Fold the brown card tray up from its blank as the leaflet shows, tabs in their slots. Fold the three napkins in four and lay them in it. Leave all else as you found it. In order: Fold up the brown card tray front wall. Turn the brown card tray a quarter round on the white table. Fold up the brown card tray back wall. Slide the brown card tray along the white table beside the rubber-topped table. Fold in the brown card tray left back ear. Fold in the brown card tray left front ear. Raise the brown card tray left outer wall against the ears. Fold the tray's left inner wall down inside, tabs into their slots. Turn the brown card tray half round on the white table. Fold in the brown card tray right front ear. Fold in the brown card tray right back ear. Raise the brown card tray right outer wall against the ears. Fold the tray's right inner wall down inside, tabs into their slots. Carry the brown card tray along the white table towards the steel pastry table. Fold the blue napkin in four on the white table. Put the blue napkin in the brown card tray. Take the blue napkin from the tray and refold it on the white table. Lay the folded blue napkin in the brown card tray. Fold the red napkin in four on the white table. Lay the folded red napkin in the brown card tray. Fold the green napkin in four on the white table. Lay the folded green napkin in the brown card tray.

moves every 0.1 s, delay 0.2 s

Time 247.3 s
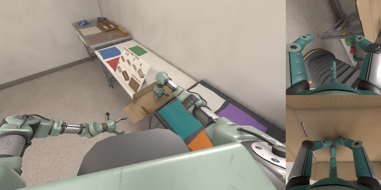C552 R534669377500600501401500490011t500487641i512506642m488506642e566604314 L458683320556571543557430543103t500558647i553470647m447470647e383588278 E490552

L503459515t500497500i491505500m509505500e503456524
L506461521495499501500t500495500i496502500m504502500
L509463529488498499500t500493500i496502500m504502500
L511466537482497497500t500500499i495503499m505503499
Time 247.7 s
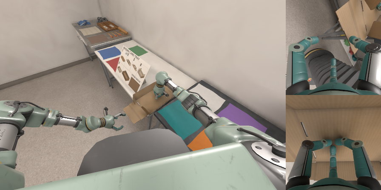C552 R534669377500600501401500490011t500487641i512506642m488506642e566604314 L458671324555573542558431544085t500553647i543475647m457476647e383575286 E490552

L513468543478497495500t500489499i480512496m520511496
L514470546477497495500t500496499i496503499m504502499
L515473546476497495500t500498501i504498501m496498501
L516477545479497495500t500503501
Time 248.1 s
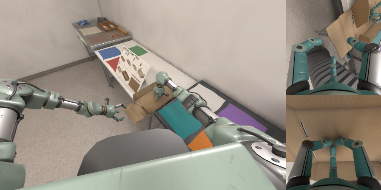C552 R534669377500600501401500490011t500487641i512506642m488506642e566604314 L461660335556578529554439558062t500545646i531482645m469482645e390560296 E490552

L518484542482498496500i506496501
L519490540486498496500e533513517
L520495538488499497500e532524514
L520499536488498497500e532533511
